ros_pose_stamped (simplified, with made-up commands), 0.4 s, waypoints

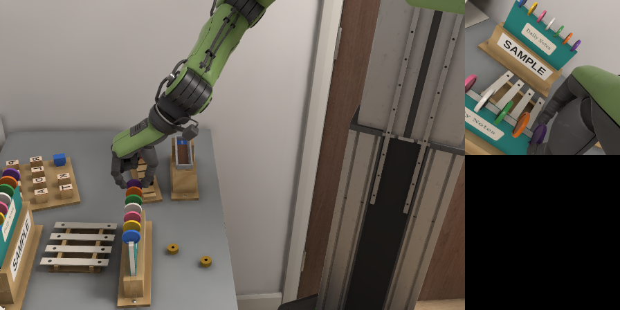R 344 -474 143, -2 -5 -100, 51 -86 3, 16, tips 14 25 124, 15 66 125, 6 45 63, -10 42 56. Base. Camera 1094 18 787, -78 -30 -54, -38 92 5
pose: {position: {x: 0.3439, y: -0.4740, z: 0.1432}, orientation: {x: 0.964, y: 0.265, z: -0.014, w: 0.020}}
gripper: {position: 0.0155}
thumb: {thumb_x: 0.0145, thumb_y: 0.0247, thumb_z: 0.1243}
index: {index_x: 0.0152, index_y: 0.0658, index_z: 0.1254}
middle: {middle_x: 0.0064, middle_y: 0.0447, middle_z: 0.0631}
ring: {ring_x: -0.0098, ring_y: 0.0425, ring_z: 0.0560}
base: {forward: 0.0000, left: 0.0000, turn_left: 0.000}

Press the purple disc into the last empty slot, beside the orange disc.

pose: {position: {x: 0.3441, y: -0.4765, z: 0.1377}, orientation: {x: 0.964, y: 0.265, z: -0.015, w: 0.018}}
gripper: {position: 0.0002}
thumb: {thumb_x: 0.0165, thumb_y: 0.0452, thumb_z: 0.1183}
index: {index_x: 0.0181, index_y: 0.0458, index_z: 0.1184}
middle: {middle_x: 0.0064, middle_y: 0.0448, middle_z: 0.0630}
ring: {ring_x: -0.0108, ring_y: 0.0434, ring_z: 0.0560}
base: {forward: -0.0001, left: 0.0000, turn_left: 0.000}
